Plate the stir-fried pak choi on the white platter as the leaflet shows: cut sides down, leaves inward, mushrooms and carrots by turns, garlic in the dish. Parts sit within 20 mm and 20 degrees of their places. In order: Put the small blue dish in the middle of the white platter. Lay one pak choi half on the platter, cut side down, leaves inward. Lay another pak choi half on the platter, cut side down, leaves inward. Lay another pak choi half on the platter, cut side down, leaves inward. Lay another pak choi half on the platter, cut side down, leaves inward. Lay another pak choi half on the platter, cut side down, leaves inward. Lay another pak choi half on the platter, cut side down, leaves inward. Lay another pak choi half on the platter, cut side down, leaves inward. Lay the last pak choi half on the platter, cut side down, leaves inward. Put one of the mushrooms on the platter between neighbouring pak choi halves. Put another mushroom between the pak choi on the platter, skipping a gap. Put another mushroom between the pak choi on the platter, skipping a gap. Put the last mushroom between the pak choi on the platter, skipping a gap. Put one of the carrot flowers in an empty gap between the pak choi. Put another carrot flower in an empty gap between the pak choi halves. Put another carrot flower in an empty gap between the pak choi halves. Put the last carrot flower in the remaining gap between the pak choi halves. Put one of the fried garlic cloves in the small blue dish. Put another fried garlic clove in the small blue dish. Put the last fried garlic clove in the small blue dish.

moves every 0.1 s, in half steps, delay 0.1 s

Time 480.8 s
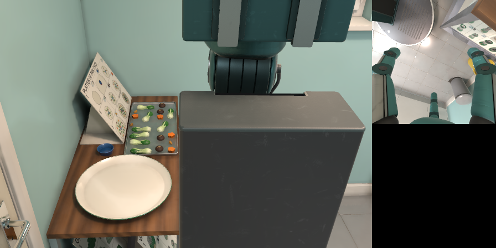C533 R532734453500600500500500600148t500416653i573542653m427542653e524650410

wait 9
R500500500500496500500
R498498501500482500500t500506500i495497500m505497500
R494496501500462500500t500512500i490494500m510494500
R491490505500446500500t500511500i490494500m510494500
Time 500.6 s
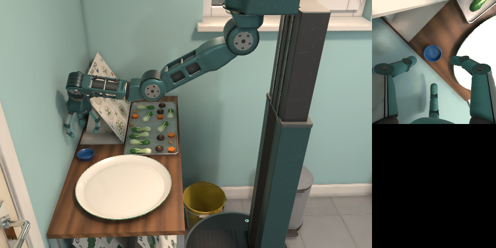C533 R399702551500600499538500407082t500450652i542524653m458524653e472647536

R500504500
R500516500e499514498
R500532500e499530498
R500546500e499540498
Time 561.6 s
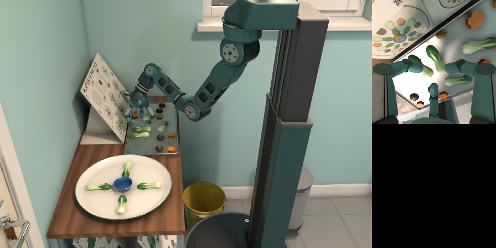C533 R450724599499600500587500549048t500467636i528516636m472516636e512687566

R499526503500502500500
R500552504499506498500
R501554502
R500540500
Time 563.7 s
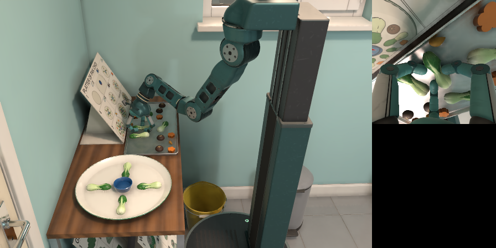C533 R450738602500600500588500547032t500477636i523513636m480512636e514688566

Rt500503500m504498500
Rt500503500m504498500
Rt500503500m504498500
Rt500503500m504498500
Rt500503500m504498500
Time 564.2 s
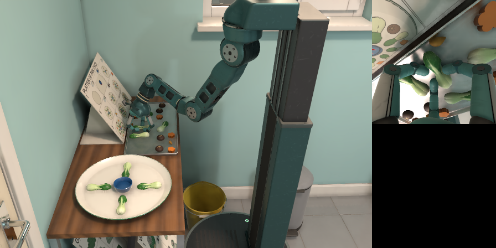C533 R450738602500600500588500547027t500481636i524514636m484509636e514688566

Rt500503500m504498500
Rt500503500m504498500
Rt500503500m504498500
Rt500503500m504498500
Rt500503500i500500501m504497500
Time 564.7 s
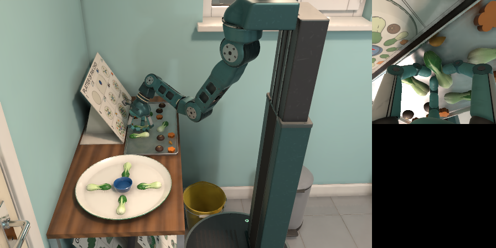C533 R450738602500600500588500547021t500486636i524514636m488507636e514688566

Rt500504500m504497500
Rm505497500
R501504502500500500500t500504500
Rt500504500m505497499
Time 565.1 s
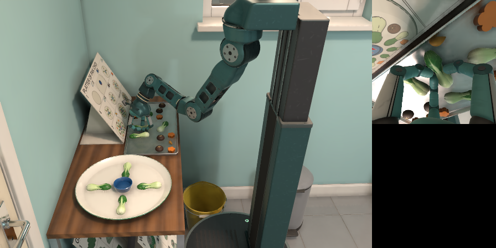C533 R450738602500600500588500547016t500490636i525514637m491505637e514688566

Rt500504500
R500506500t500504500i499499499
Rt500501498i496498498m503498497
Rt500502497i493496497m506497495
R500504500
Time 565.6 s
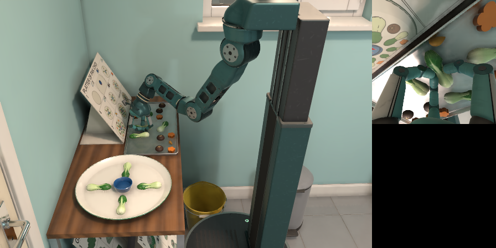C533 R450738602500600500588500547014t500493636i526515637m493504637e514688566

R500496500
R500486500
R500468500
R500450500
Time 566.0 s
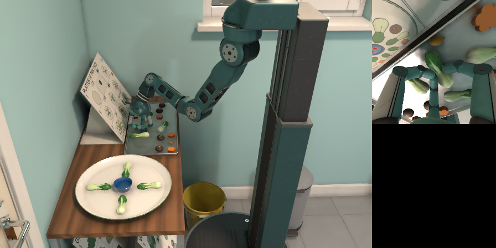C533 R450736602500600500588500547013t500493635i525515637m493504636e514688566

R500436500
R500434500
R500458500
R500486500
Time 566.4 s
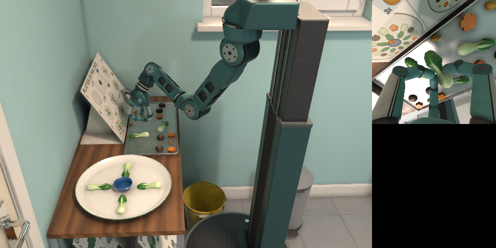C533 R450723603500600500588500547013t500493635i525515637m493504636e512687568

hold
hold
R505500468500494500500
R508500433500488500500
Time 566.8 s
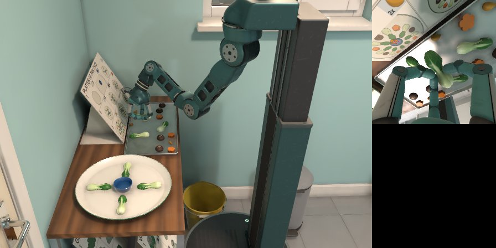C533 R450722602500600500588500547013t500493635i525515637m493504636e511686568

R511500406500482500500
R513500394500476500500
R515500388500474500500
R514500386499472498500
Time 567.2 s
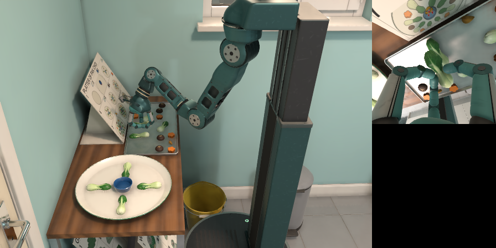C533 R453722581500600501580500560013t500493635i525515637m493504636e516691559

R514500386499470498500
R514502386499468498500
R514502386497466499500
R515500388498466501500
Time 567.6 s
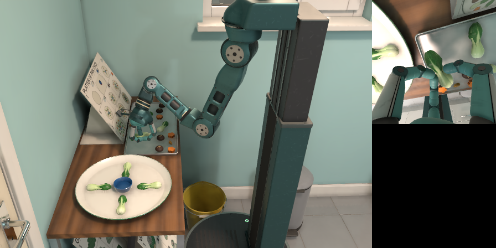C533 R456723557500600501564499577013t500493635i525515637m493504636e521695548

R515500388498464501500
R513502389497464499500
R513512389499464498500
R512526399499466498500
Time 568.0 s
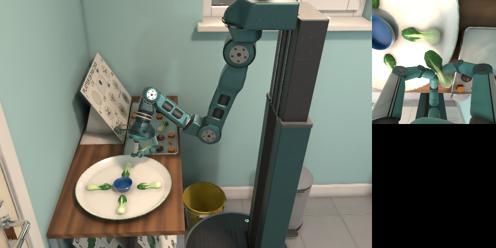C533 R459723532500600501542499591013t500493635i525515637m493504636e524697541

R509546431497476499500
R504558466498488501500
R500552488498496501500
R499534498
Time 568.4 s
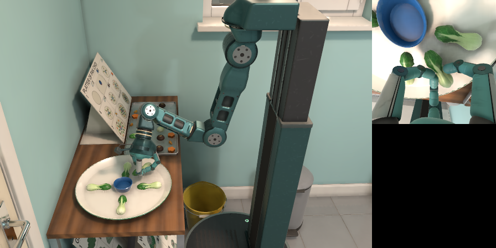C533 R461733520500600501527499596013t500493635i525515637m493504636e527697537

R500520500
R500510500
R500504500t500496500i495497497m499500498
Rt500485501i498499498m489506500
